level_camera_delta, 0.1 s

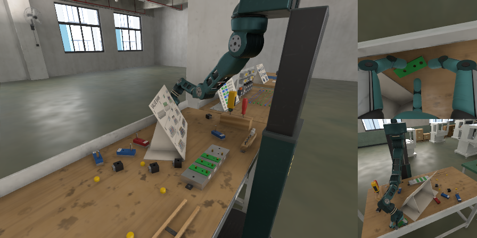R -41 475 1202, 0 100 0, 96 0 27, 50, tips 0 -34 138, 29 17 138, -29 17 138. Base. Camera 493, 0 38 93, 100 -1 0

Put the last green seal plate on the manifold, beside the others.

R499513501500500500500t500500500i500500501m500500501
